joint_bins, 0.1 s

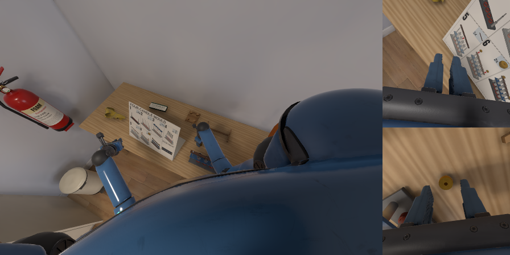R joints 2 -3 89 0 -87 153, 411 -230 849, -1 0 -100, 42 -91 0, 46. L joints 13 -5 109 14 -61 160, 550 276 1013, 70 -6 -71, -8 -100 0, 16. Torso joints 830. Base. Camera 91 -24 1739, 46 -18 -87, -37 -93 0

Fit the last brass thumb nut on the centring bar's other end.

128 129 123 128 133 128 125 128 128 128 128 128 128 42 128 128 128 128
